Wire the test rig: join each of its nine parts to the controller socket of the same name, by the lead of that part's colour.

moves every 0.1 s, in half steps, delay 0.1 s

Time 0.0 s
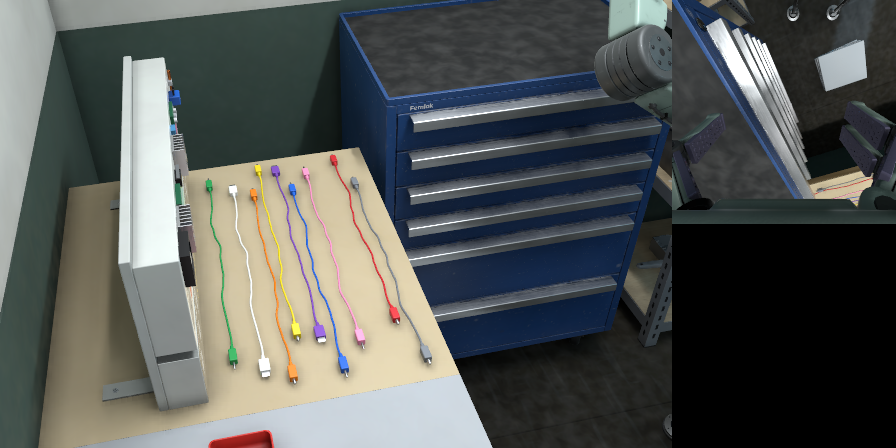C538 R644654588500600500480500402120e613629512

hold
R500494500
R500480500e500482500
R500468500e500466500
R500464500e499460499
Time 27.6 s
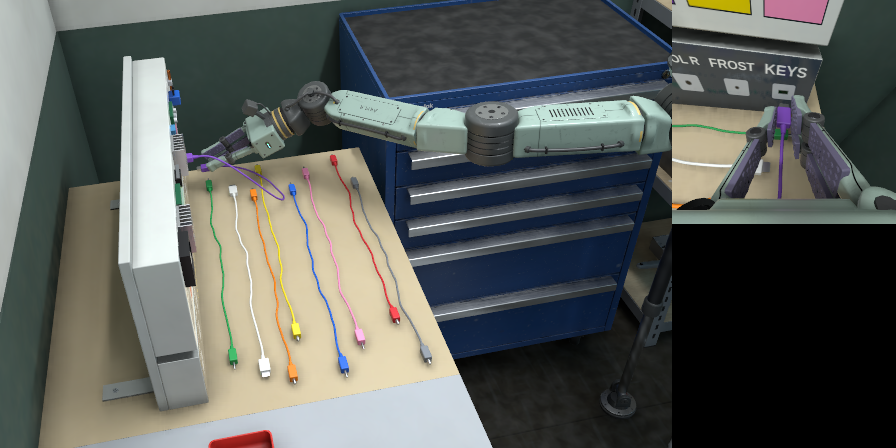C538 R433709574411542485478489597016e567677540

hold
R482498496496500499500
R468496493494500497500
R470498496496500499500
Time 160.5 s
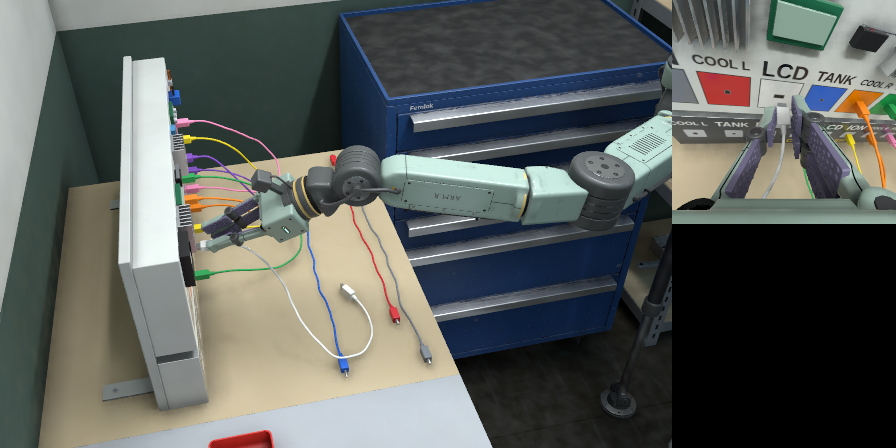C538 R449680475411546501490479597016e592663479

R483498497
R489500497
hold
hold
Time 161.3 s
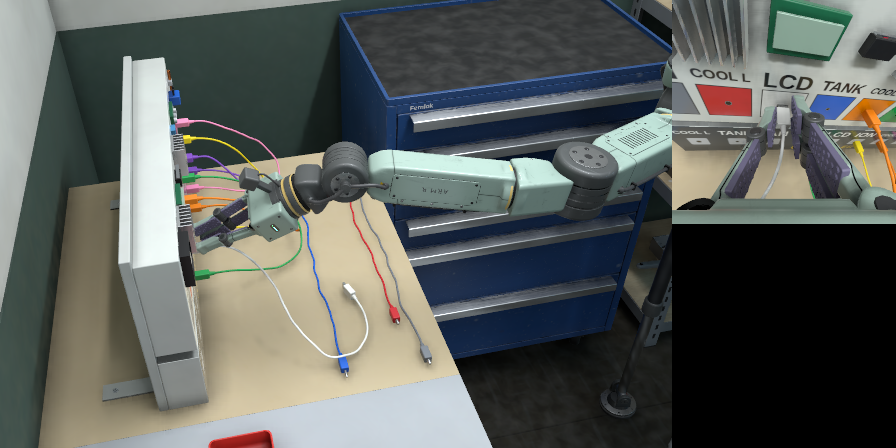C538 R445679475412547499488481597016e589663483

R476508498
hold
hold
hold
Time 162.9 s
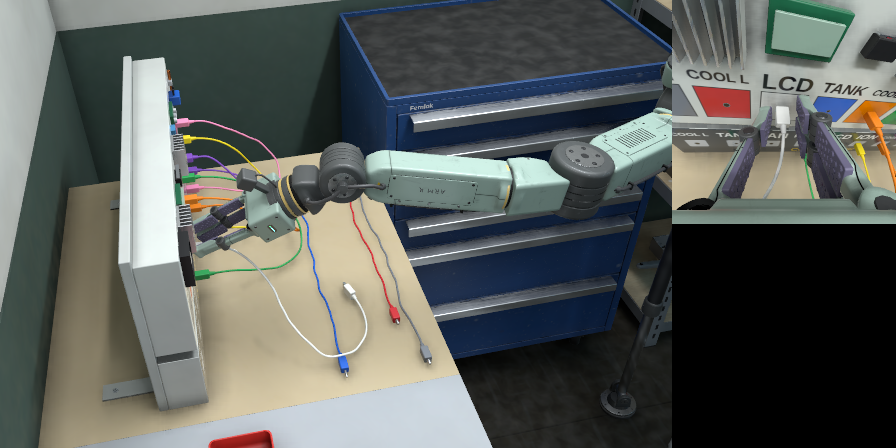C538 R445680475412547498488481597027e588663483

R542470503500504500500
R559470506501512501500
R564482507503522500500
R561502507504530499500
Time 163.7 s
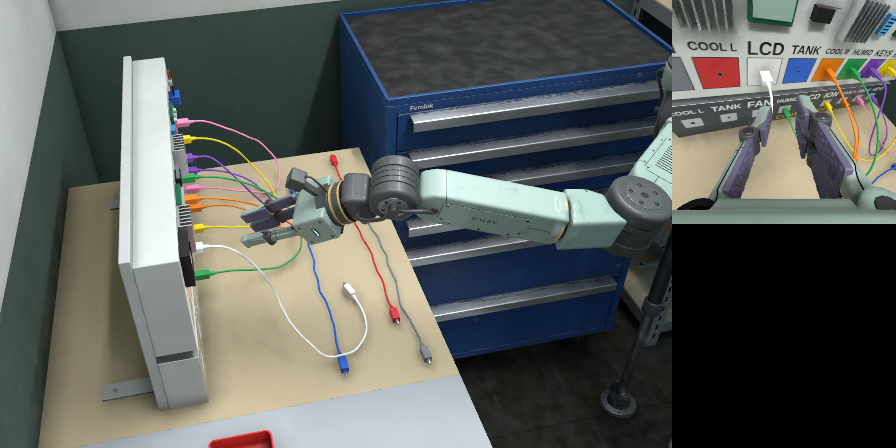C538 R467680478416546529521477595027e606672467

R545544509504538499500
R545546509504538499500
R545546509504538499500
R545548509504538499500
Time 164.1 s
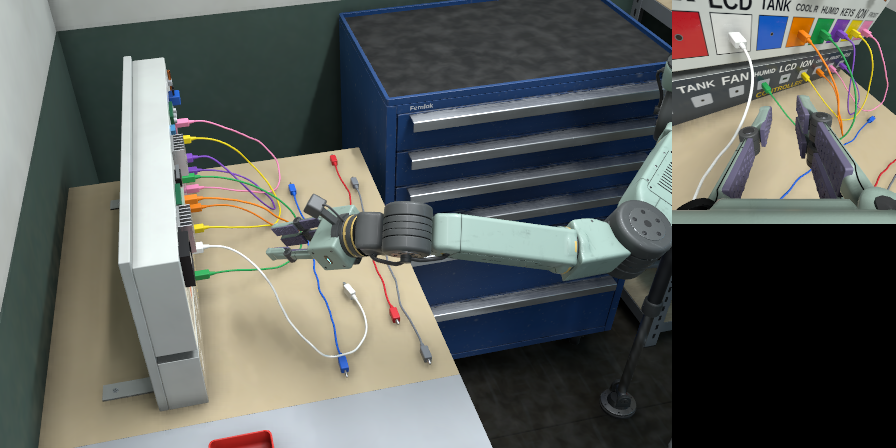C538 R477689479428546552545475586027e607681467

R545548509504538499500
R547548507504538496500
R547544507504538496500
R548544509503538497500
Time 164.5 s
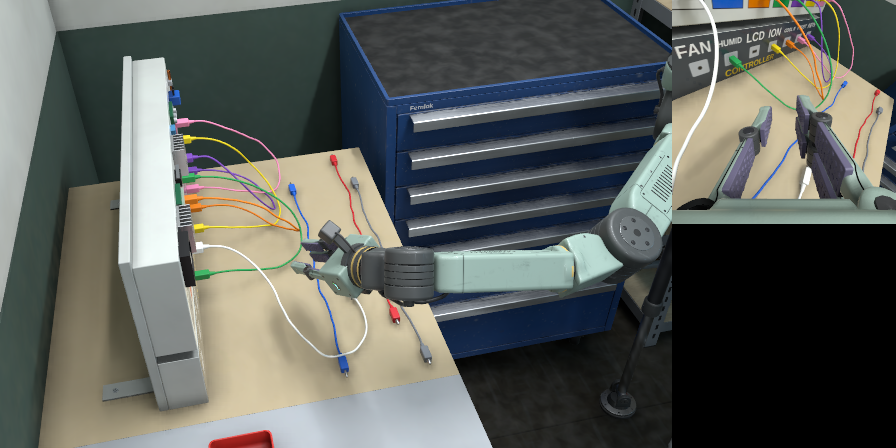C538 R486699480445545570566472570027e603685470

R549544507503538497500
R547540507503534497500
R540534506501530496500
R533526504500524497500
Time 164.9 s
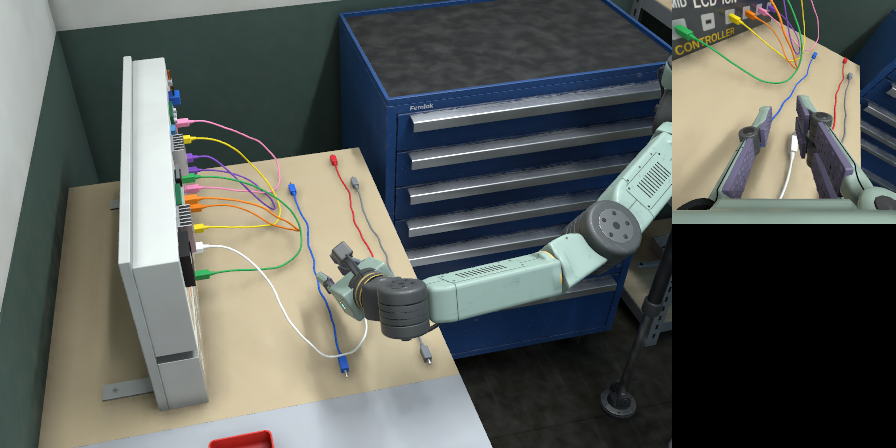C538 R496707481465545582580469551027e596684476

R524518504500518497500
R514510503
hold
R501500501500502500500
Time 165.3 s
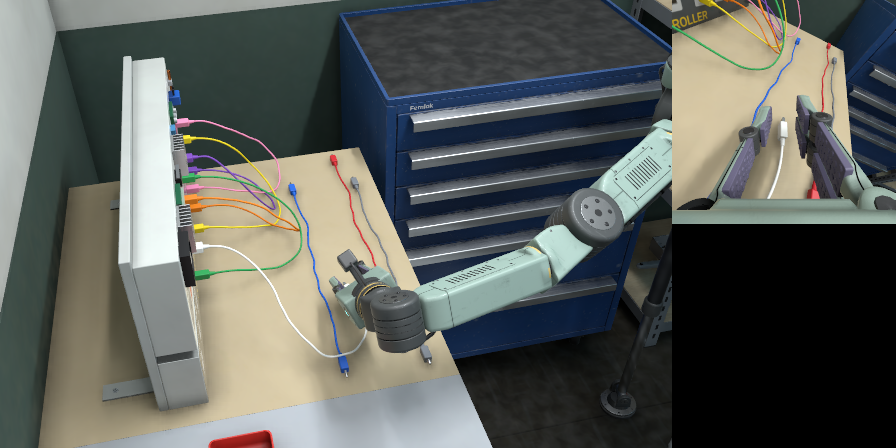C538 R499709482472545585584468545027e593682479

R500500500
hold
hold
R504512504497498506493
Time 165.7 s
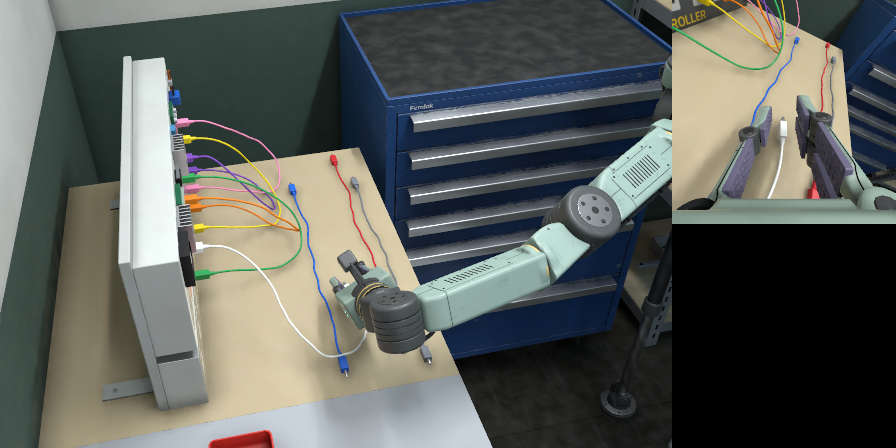C538 R499710482472545585584469544027e592681480

R510524507493496513500
R513530507493494513500
R510528507494496511500
R508530506
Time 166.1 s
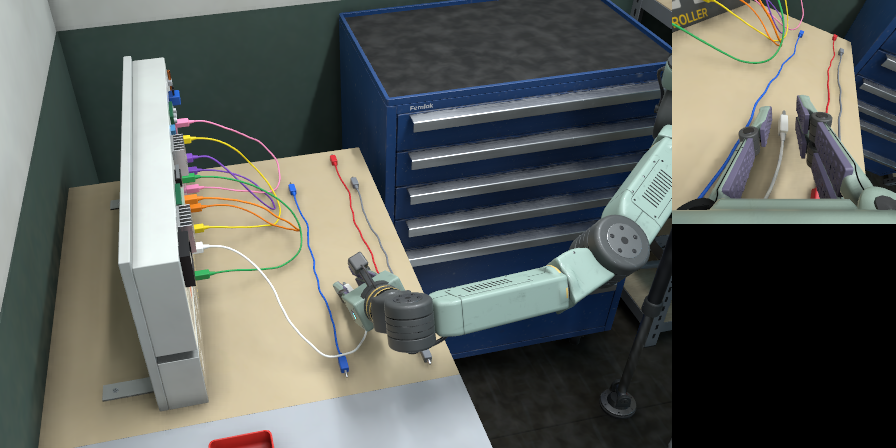C538 R501714484467546582585477548027e602690472

R507530504
R504518501
hold
hold
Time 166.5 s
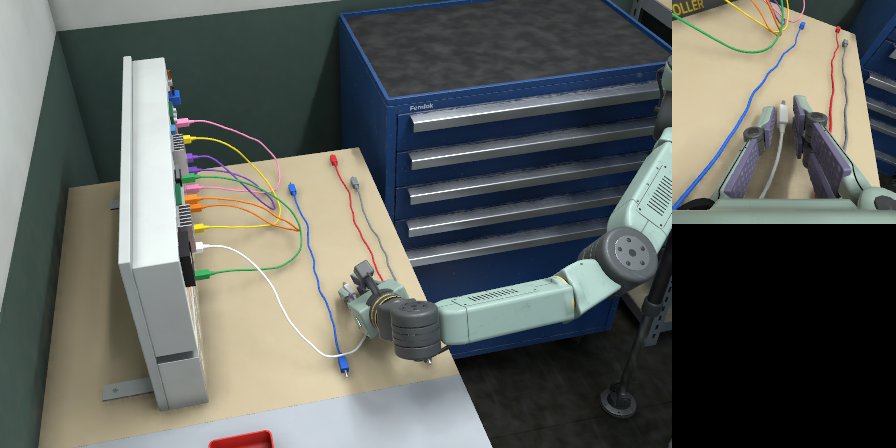C538 R502719484466546582585478548020e606695471

R500500500500500500480
hold
hold
R500500500
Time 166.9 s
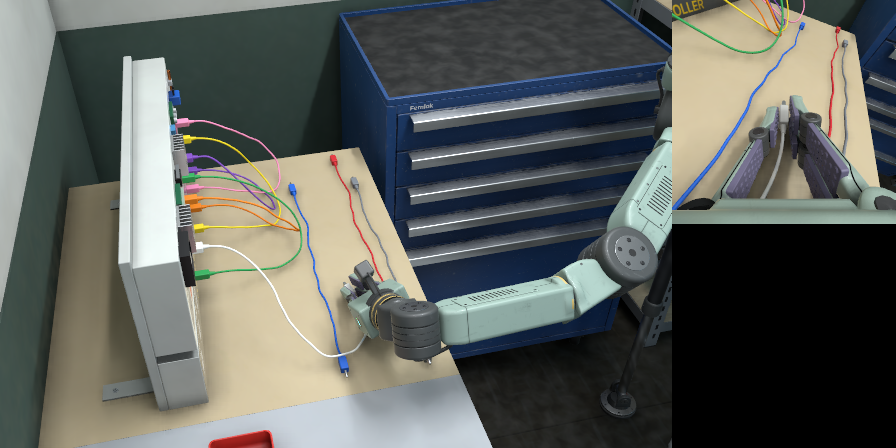C538 R502719484466546582585479548011e606695471

hold
hold
hold
hold
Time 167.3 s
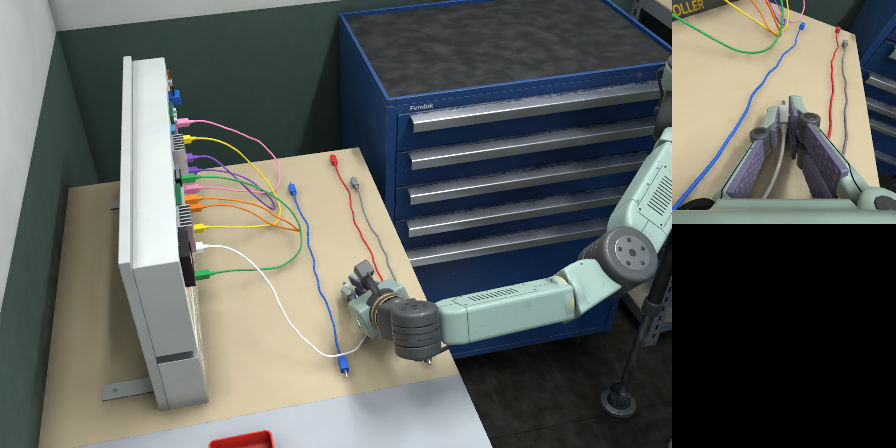C538 R502719484466546582585479548010e606695471

hold
hold
R493474499500496497500
R483450497500492494500
R477456503501484487500
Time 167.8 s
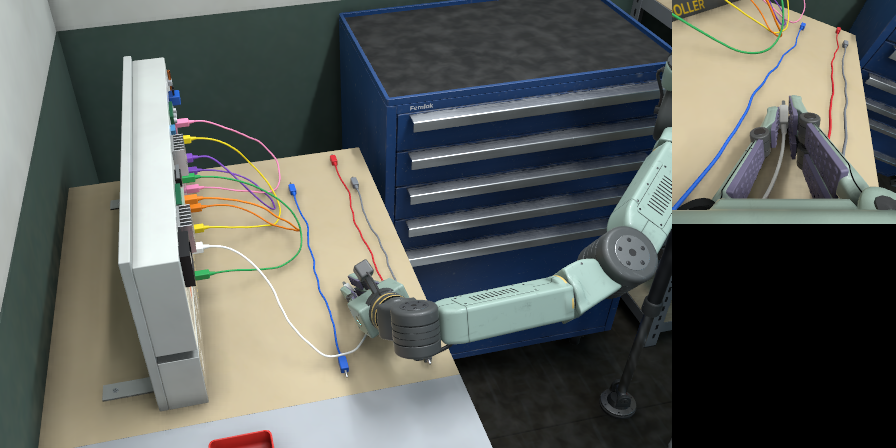C538 R502717484465546582584478549010e606694470

R475480508506476480500
R473492513507472476500
R473494513510472476500
R472494514510472476500
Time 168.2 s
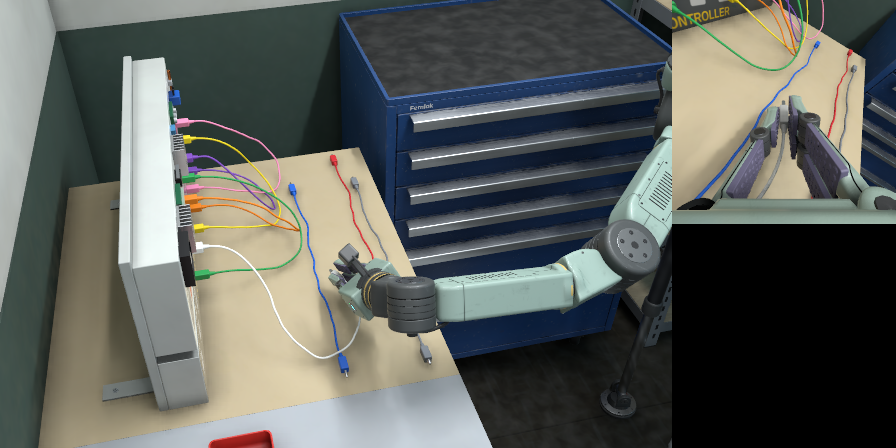C538 R496711486459549577572466560010e606690470

R470496513513470476500
R470494513514470477500
R472494514517470477500
R472496514518472479500
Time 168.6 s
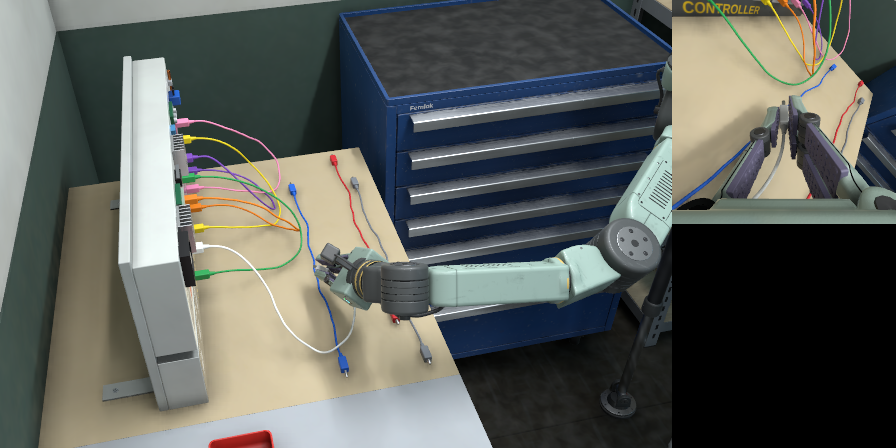C538 R490710489452550572551449569010e606690469

R469496514518472482500
R469496514520472483500
R470496515523472483500
R470496515524472485500
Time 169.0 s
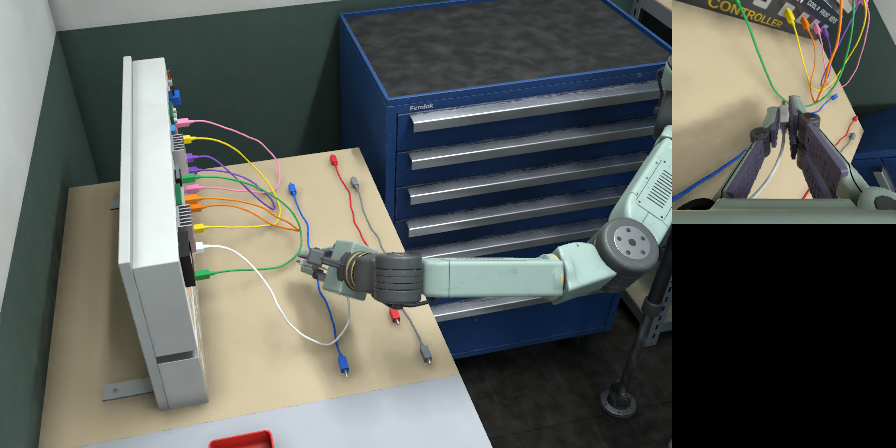C538 R483709492444547568525431568010e605691470

R469494514524474487500
R469494514526474489500
R469494514527472490500
R469496514527472493500
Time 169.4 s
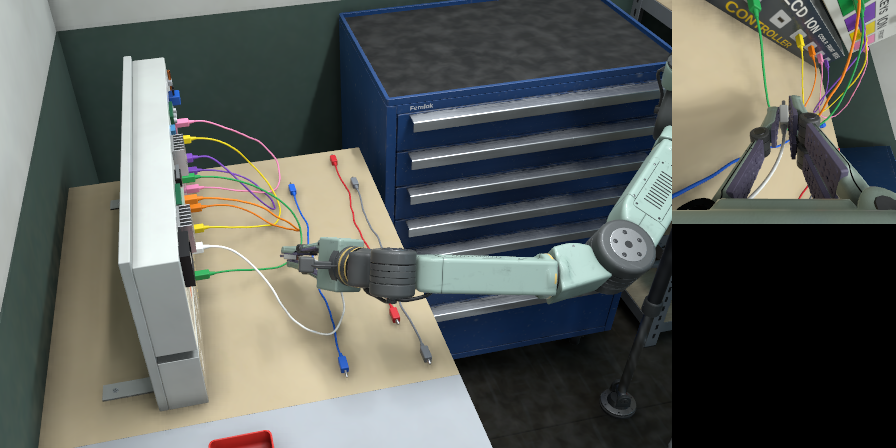C538 R477708495436542565507419559010e605692471

R469494514530472496500
R469496514530474499500
R467496513528474500500
R467498510528474503500
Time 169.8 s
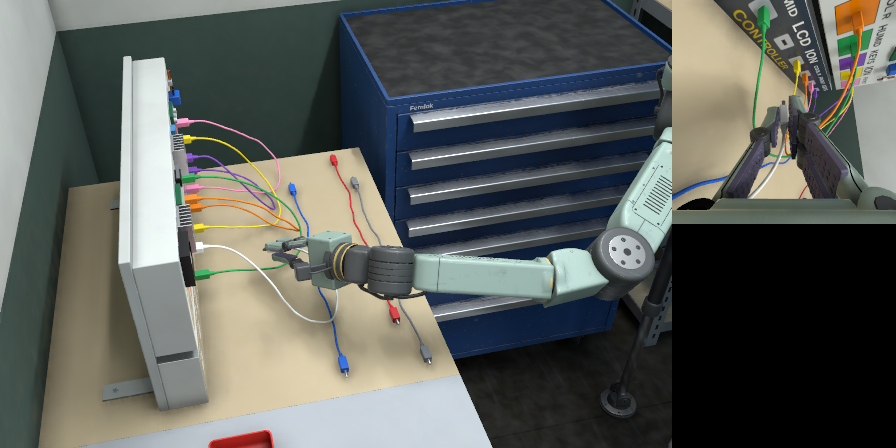C538 R470707498425531559493409540010e606696471

R469500506527474504500
R470502501524476507500
R472504500523478509500
R472506497521478510500
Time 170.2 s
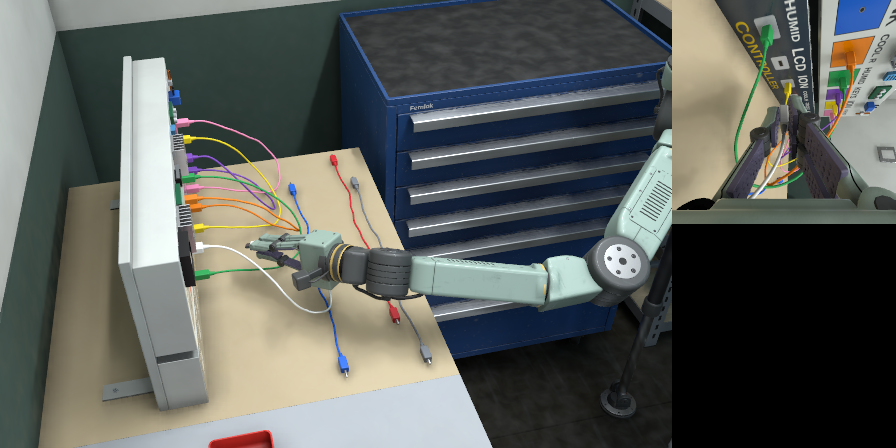C538 R463706499414517548491402518010e606704474

R473508496521478513500
R473510496520478514500
R469512497518480513500
R462518510513486510500
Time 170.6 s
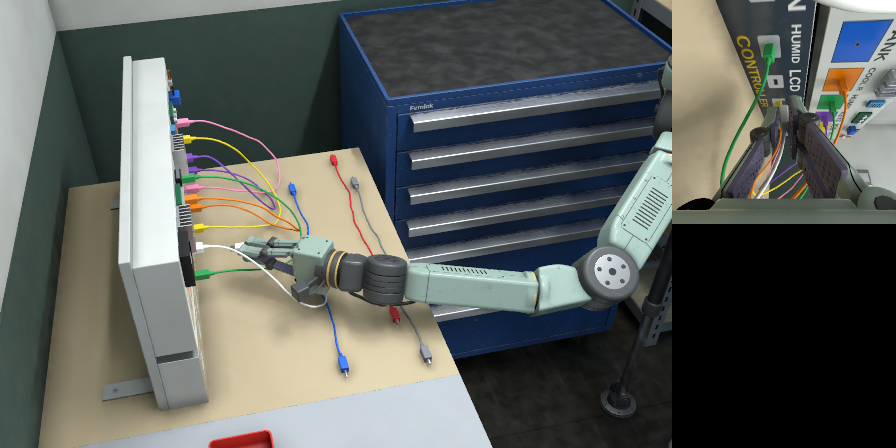C538 R458708499407504537497400504010e605711479

R457524525506492506500
R459524532
R465520530
R480512517
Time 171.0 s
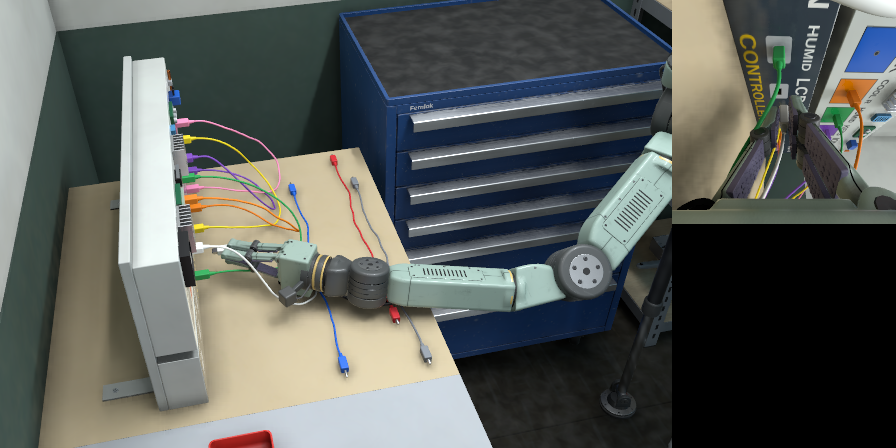C538 R449712503405498531502400498010e598716490

R500500497
R499500501
hold
hold
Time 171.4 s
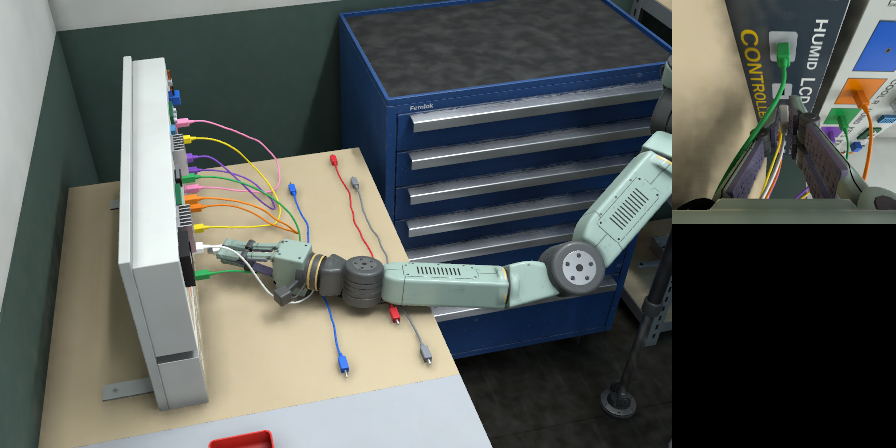C538 R448713504405498530502400498010e597716491

hold
R499500501499500499500
R497498503496500496500
R496498504496502493500
R496498504497502492500
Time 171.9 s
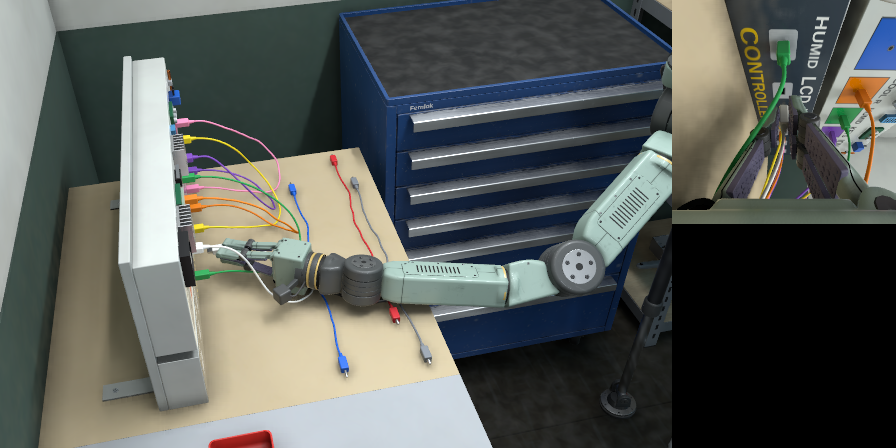C538 R448713504405499530500400499010e596715490

R496500501500500492500
R496500501503500494500
R497500503503500497500
hold
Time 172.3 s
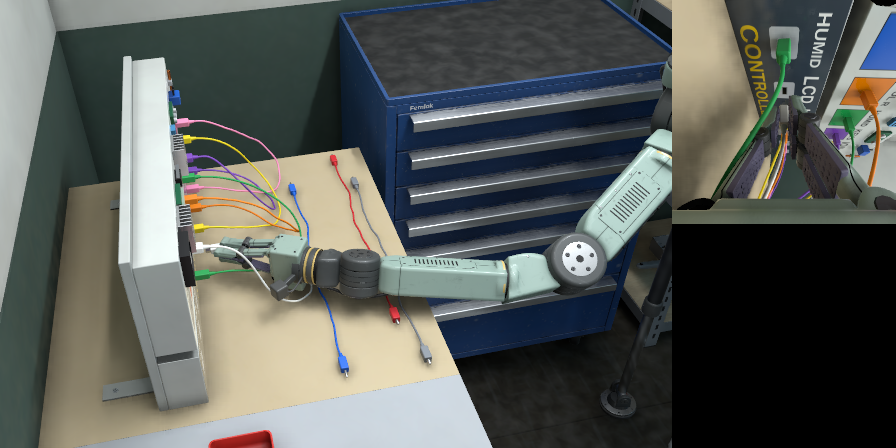C538 R447712505405504531495400499010e595710488

hold
hold
R486498491501500499500
R472498486
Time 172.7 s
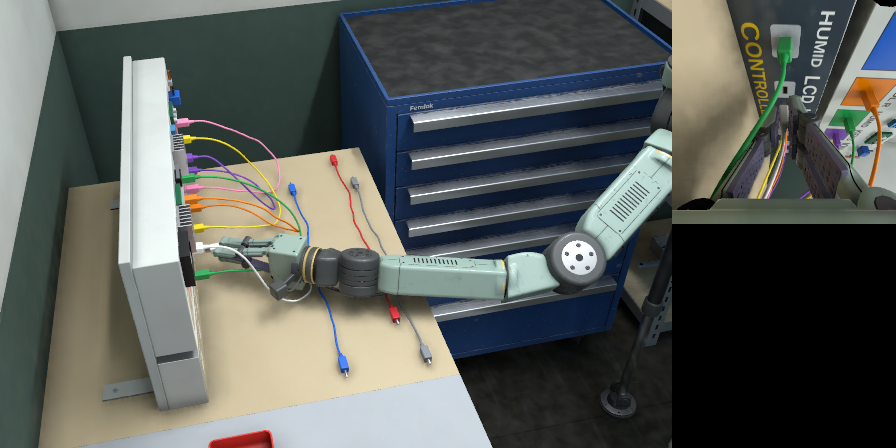C538 R447713505405505531495400499010e595710488

R472500491
R482502499
R486500500
R487498501
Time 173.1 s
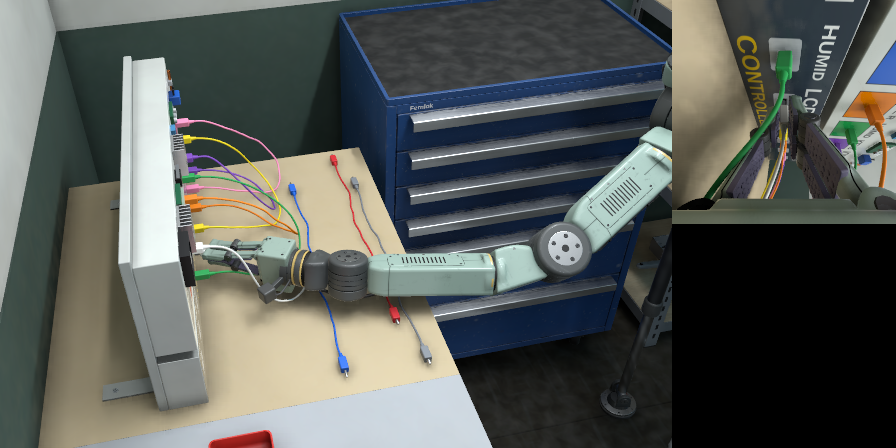C538 R442713503405505531494400498010e590708493

hold
R496500501
hold
hold
R490500499500498500500
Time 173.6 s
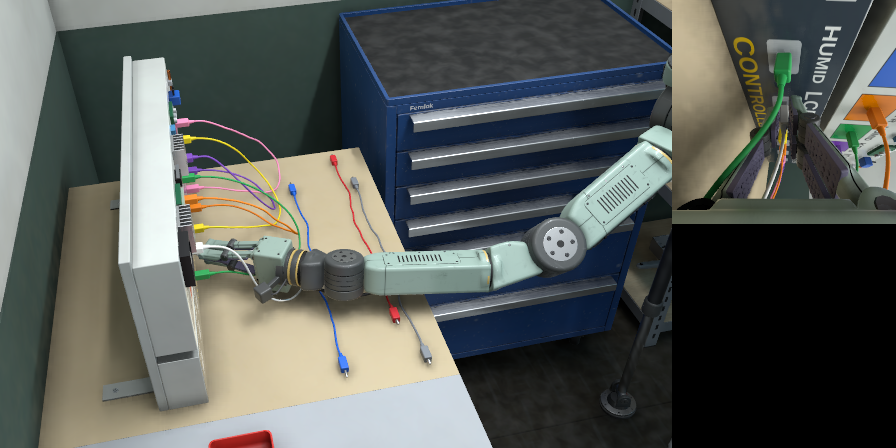C538 R440712503405505531494400498010e588707495

R483500500
R477500500
R475500500500496500500
hold
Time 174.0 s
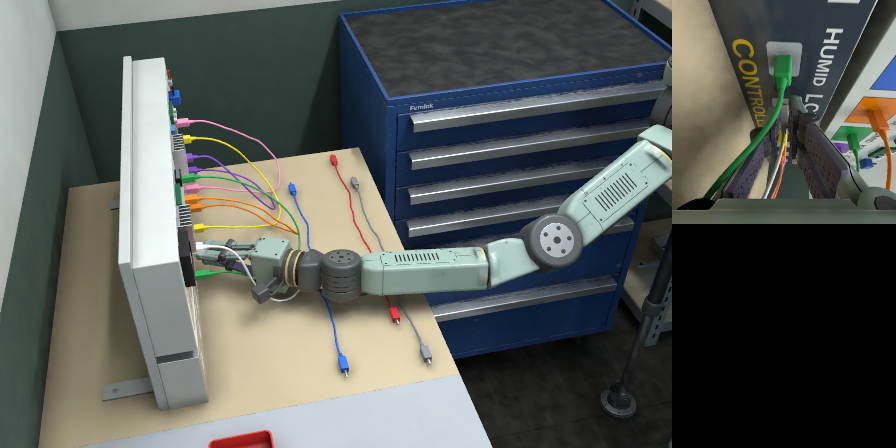C538 R438713503405506532494400498010e586705498

R483500500
hold
hold
R493500499500496500500
R501500499500498500500
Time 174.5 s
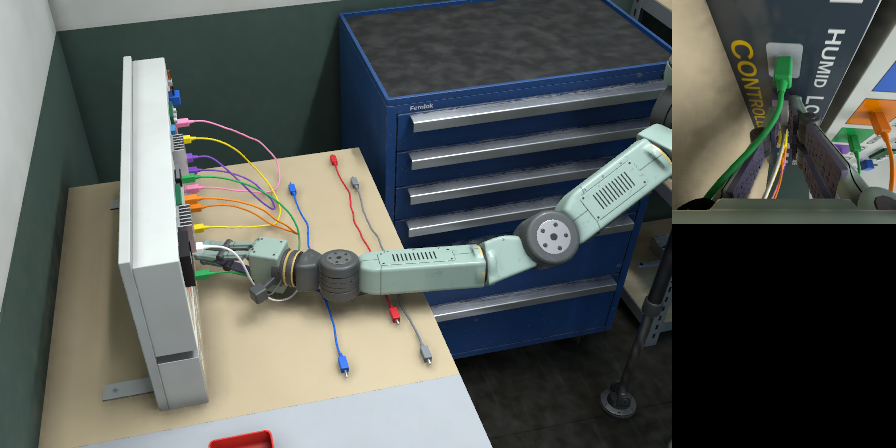C538 R438713503405505532494400498010e585705498

R503500500
hold
hold
R501500499500500500513
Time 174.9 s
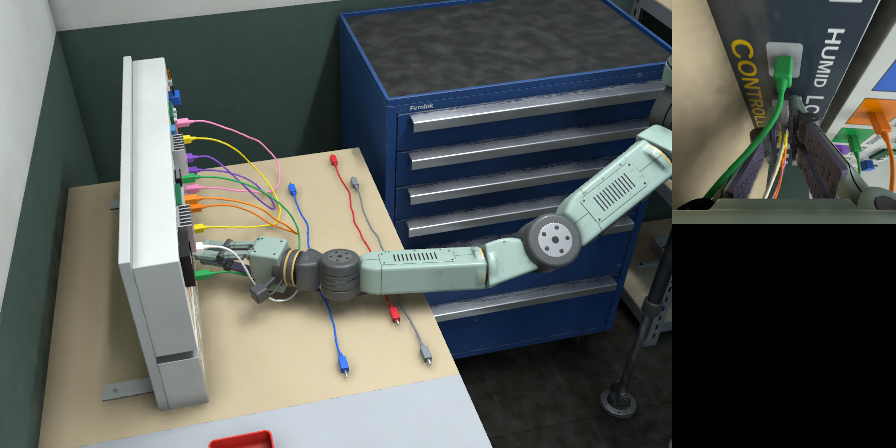C538 R438713503405505531494400498010e586706497

hold
hold
hold
hold
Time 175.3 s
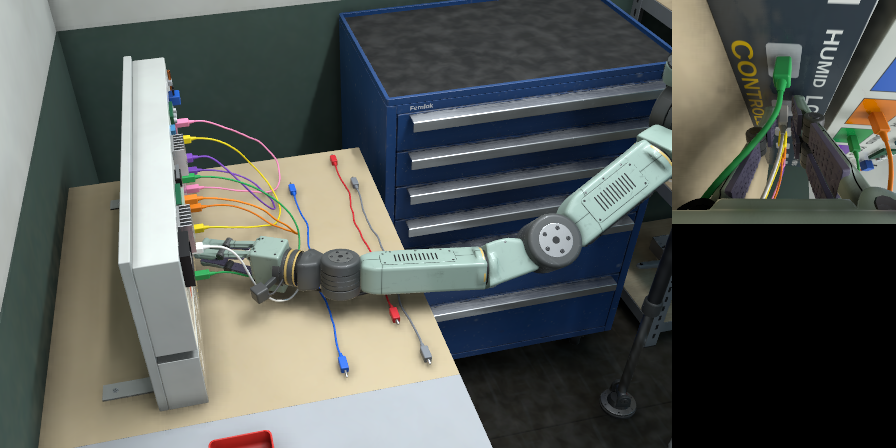C538 R439712503405505531494400498023e587706496

hold
R503498500
R521494493
R542488486
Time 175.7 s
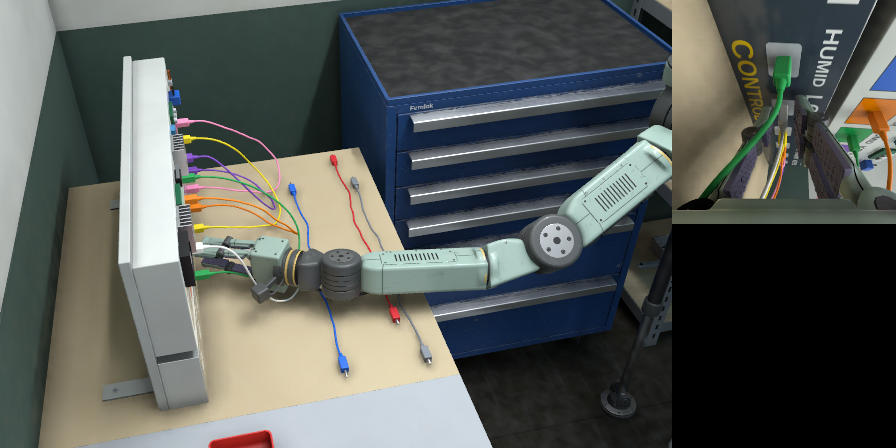C538 R440712503405506531494400498023e588707494

R558482488500504497500
R568474497496510493500
R576466506489518489500
R588462512483522486500
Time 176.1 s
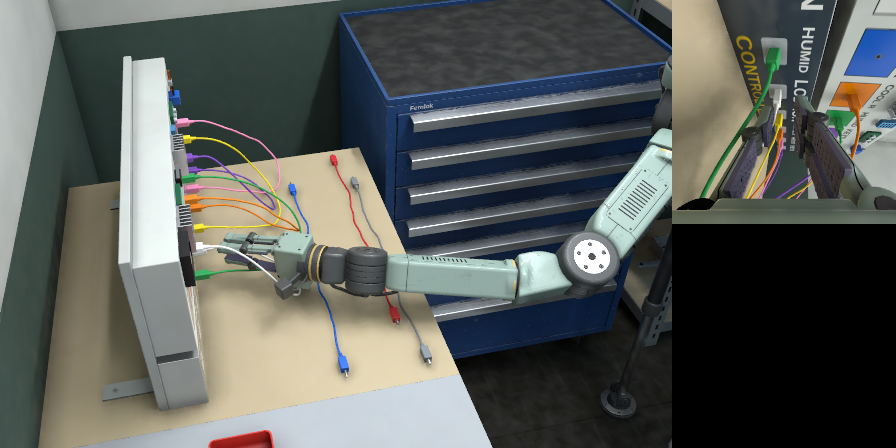C538 R452708501407509534490400501023e598706482

R588462515477524491500
R582466512473522498500
R571474497467516496500
R561488482466506491500
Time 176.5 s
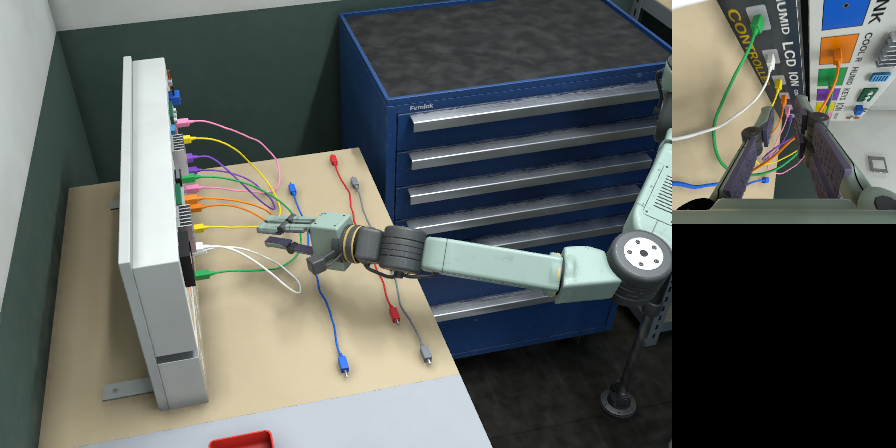C538 R470701504413521545487403519023e612694467

R555496471465498487500e544402462
R550504468465496484500
R547504465463494483500
R547506465465492481500
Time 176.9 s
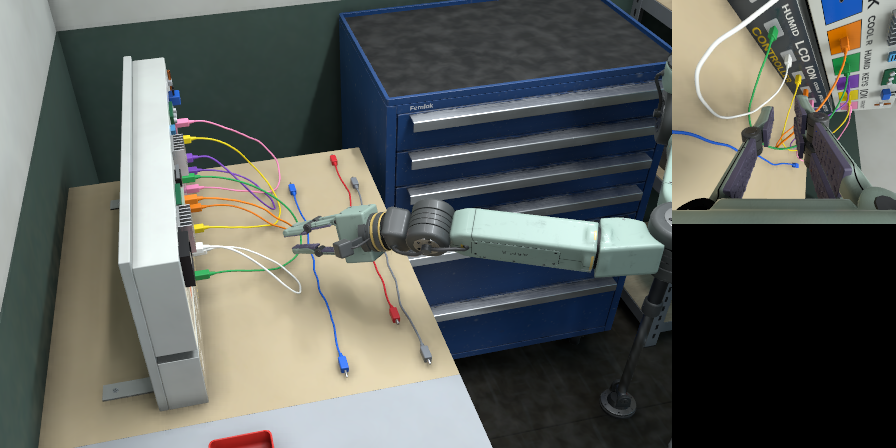C538 R483701496416542534476414546023e623668458

R548506463463492483500
R548506463465494484500
R547506462465490484500e520420514
R543506461468486484500e518456507
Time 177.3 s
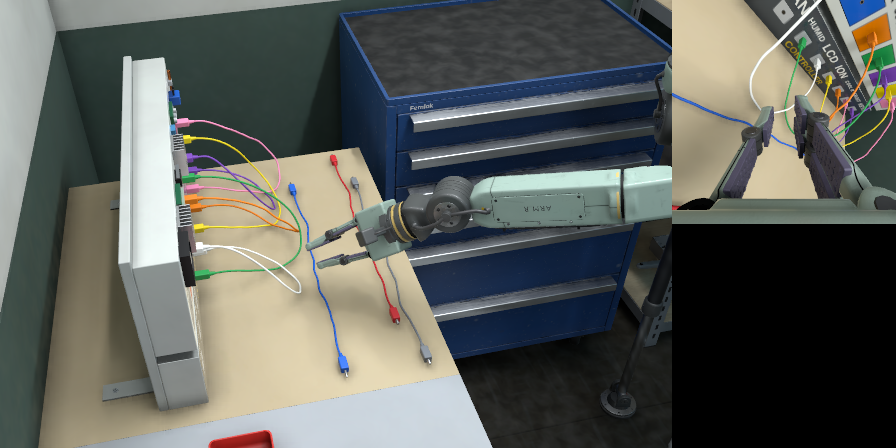C538 R492702489419556518465430562023e627649460

R534508463470480487500e514486500
R526508463475474491500e506512494
R514506466479468496500e494514497
R506506469484464499500
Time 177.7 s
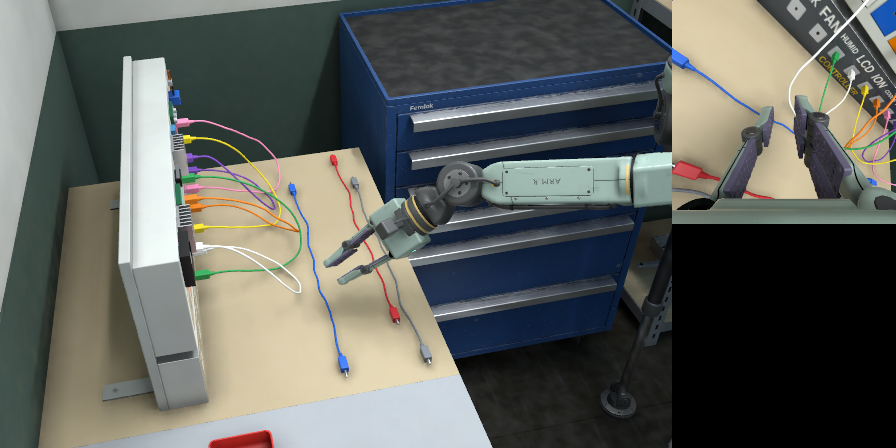C538 R499704480424564489447448567023e630645460

R500504472487462501500
R500506472490462501500
R500506472490462501500
R502506470489460500500
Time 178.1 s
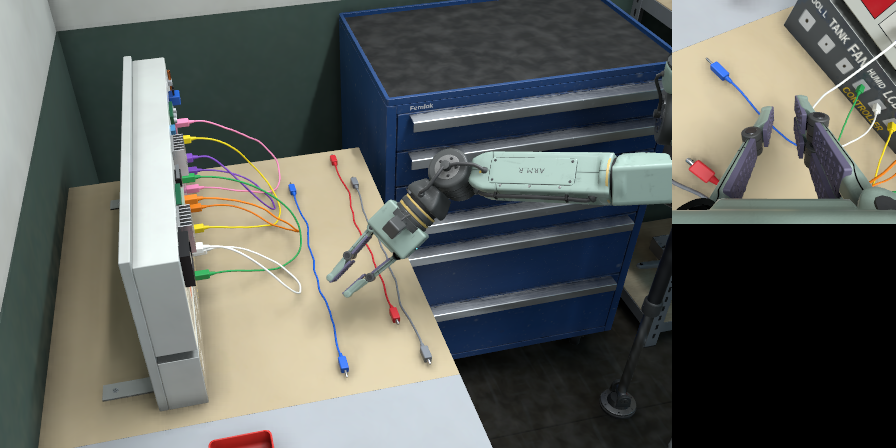C538 R499705475429562467432452556023e625646461

R502506473487462499500e449496525
R502506473487462499500e446498528
R502506470487462499500e445502529
R503508472489462497500e443510531
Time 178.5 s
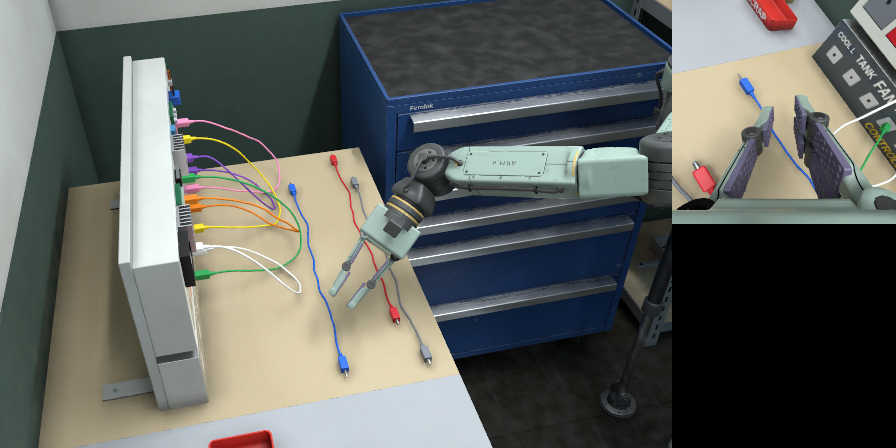C538 R499706468444557440417457537023e613647467

R502506473489462497500e443510534
R502506473489462497500
R503506472489462494500
R504508473489462494500
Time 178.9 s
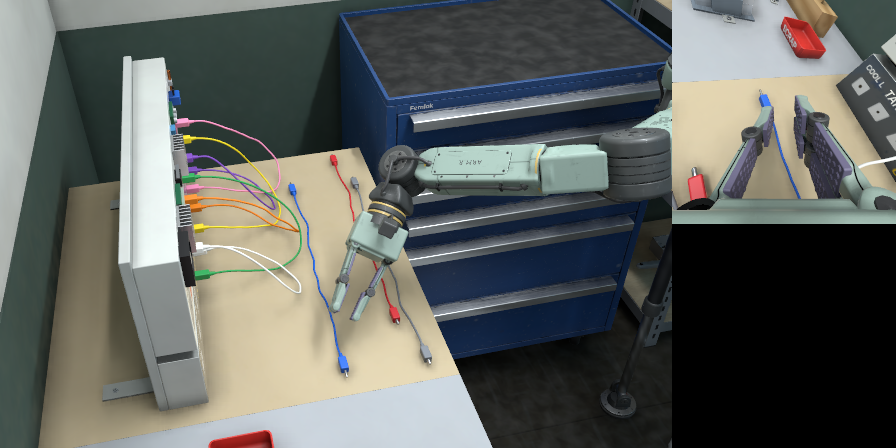C538 R500707462464553423409462516023e601649474

R503508475489462494500
R503506475490462493500e445520549
R503506475492466494500e447518549
R502504479492470494500e455524545
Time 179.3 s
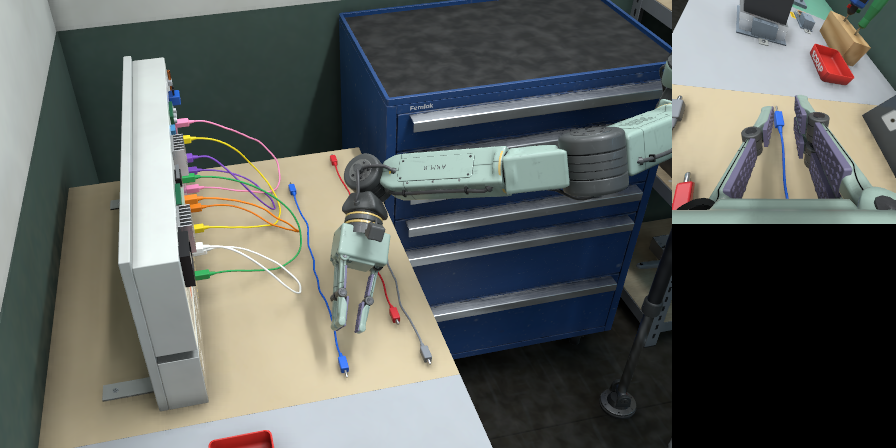C538 R500709457487548413406466495023e592653481

R500504483494476494500e466524537
R501502487496482496500
hold
hold
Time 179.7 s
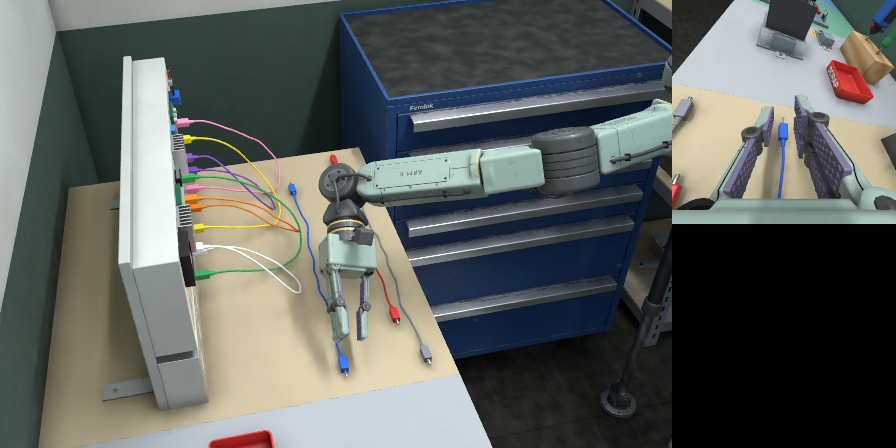C538 R501709453503545411407468481023e585658489

hold
R494520497
R487536496
R486542497499498499500
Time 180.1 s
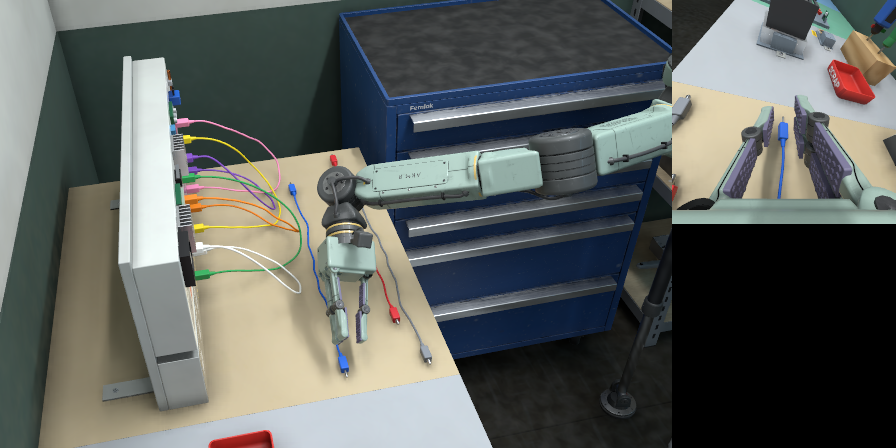C538 R500712453503545411407468481023e584659490

R487532499
R492528497499500501500
R493524499
R496516499
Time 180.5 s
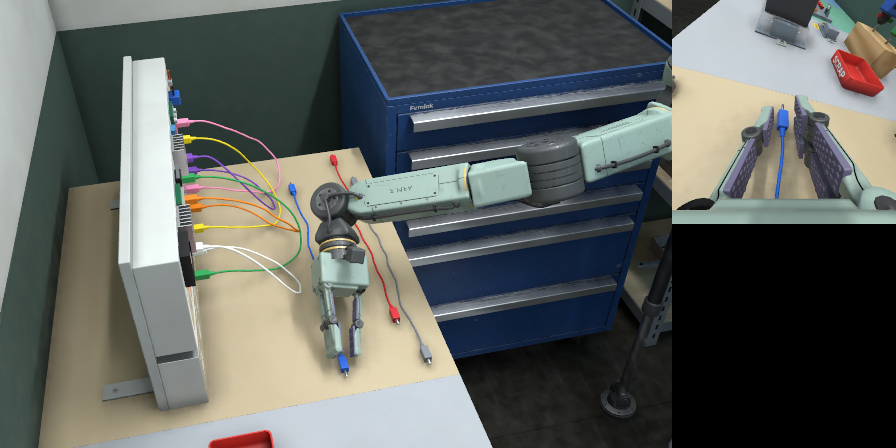C538 R498720452504544410407468481023e581666494

hold
R500500500
R500500500500500500477
hold
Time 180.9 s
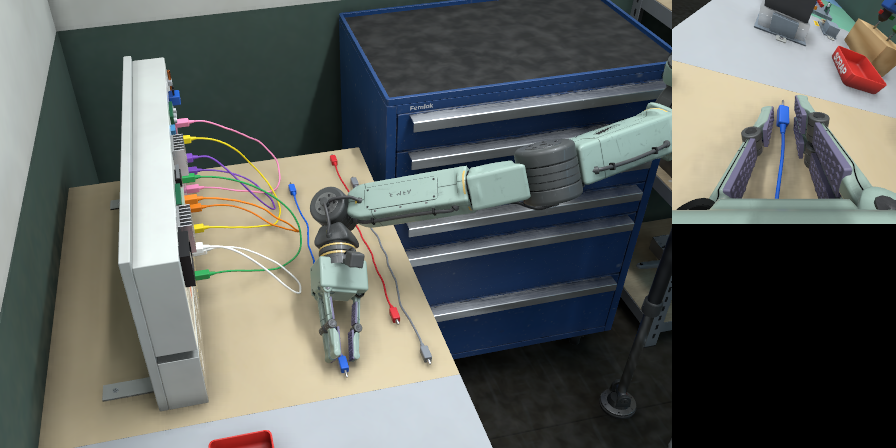C538 R497720452503544410407468481022e580666494

hold
hold
hold
hold
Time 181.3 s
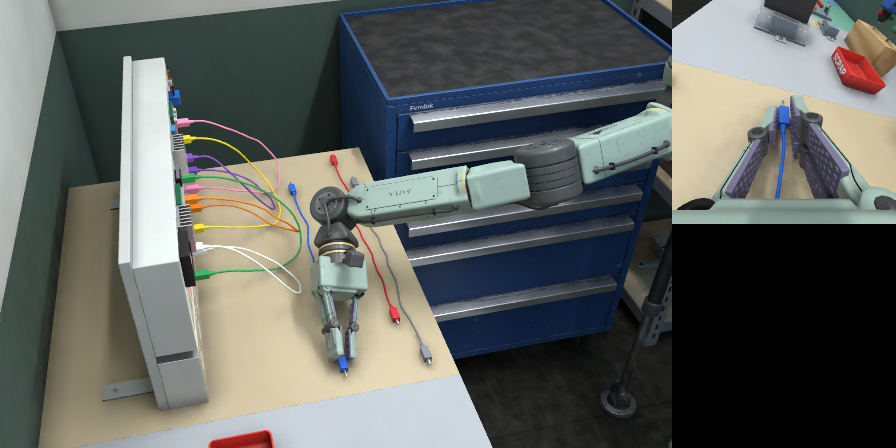C538 R497720452503544410407468481013e580666494

hold
hold
hold
hold
